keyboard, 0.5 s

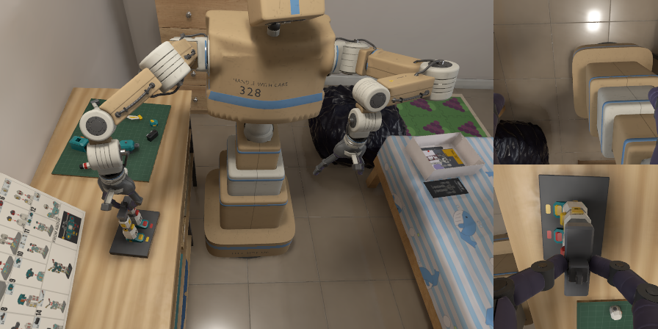R -298 824 469, -4 100 0, -99 -4 9, 16, tips 0 -15 144, 0 18 146. L 356 817 619, 0 100 0, -100 0 -6, 126, tips 0 75 146, 0 -74 147. Base. Camera 1784, 5 79 61, 100 -7 0

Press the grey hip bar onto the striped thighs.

R> f1 s1 i1 q1 x15
